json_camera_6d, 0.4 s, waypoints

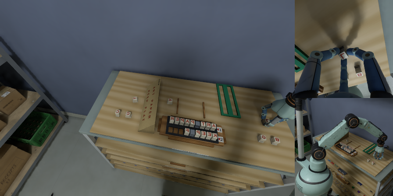R 590 112 666, 0 62 78, 33 74 -59, 23, tips 0 -21 146, 15 8 146, -18 11 146. Base. Camera 1489, 0 -62 -78
{"arm": {"position": [0.590, 0.112, 0.666], "rotation": [0.945, -0.259, 0.199, 0.327, 0.741, -0.587], "gripper": 0.023, "thumb": [0.000, -0.021, 0.146], "index": [0.015, 0.008, 0.146], "middle": [-0.018, 0.011, 0.146]}, "base": [0.000, 0.000, 0.000]}

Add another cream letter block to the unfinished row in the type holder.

{"arm": {"position": [0.590, 0.112, 0.665], "rotation": [0.945, -0.260, 0.199, 0.327, 0.741, -0.587], "gripper": 0.004, "thumb": [0.000, -0.013, 0.143], "index": [0.007, 0.004, 0.142], "middle": [-0.009, 0.004, 0.142]}, "base": [0.000, 0.000, 0.000]}
